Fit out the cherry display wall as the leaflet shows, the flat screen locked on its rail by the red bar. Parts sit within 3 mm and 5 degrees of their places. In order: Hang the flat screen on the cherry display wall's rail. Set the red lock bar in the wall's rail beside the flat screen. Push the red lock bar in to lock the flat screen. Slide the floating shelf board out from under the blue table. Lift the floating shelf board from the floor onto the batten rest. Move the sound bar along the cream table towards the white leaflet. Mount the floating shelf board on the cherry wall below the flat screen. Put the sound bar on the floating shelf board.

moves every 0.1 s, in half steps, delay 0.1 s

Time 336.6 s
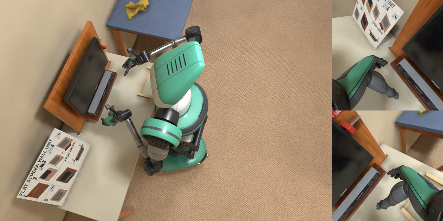C569 R426842459437560451477546586094t515492624i521601626m504601625r488602621l472601604e541790490 L402842381465563570564461567094t515508624i521399626m504399625r488398622l473400605e478831296

hold
hold
hold
hold
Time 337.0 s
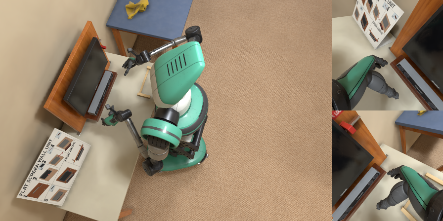C569 R426842459437560451477546586094t515492624i521601626m504601625r488602621l472601604e541790490 L402842380465563570564461567094t515508624i521399626m504399625r488398622l473400605e478831296

hold
hold
hold
hold
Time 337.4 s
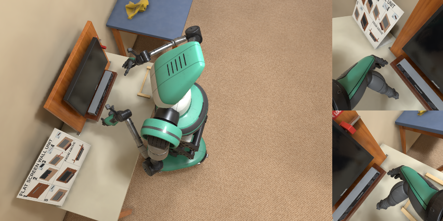C569 R426842459437560451477546586094t515492624i521601626m504601625r488602621l472601604e541790490 L402842380465563570564461567094t515508624i521399626m504399625r488398622l473400605e478831296

done
